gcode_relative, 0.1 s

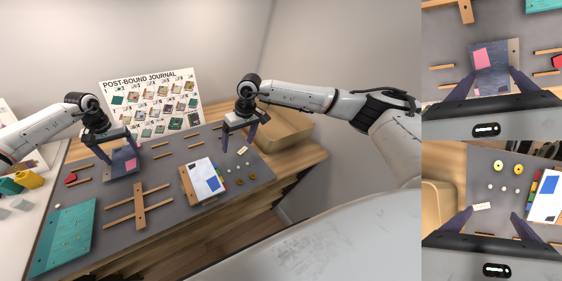R 480 -275 76, 0 0 -100, -7 100 0, 113. L 608 192 46, 0 0 -100, -6 100 0, 102. Base. Camera 145 -28 527, 64 -24 -73, -35 -94 0

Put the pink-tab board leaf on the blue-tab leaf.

T2 G91 G1 X-8.5 Y-11.6 Z9.3 A0.0 B0.0 C0.0 S91.8
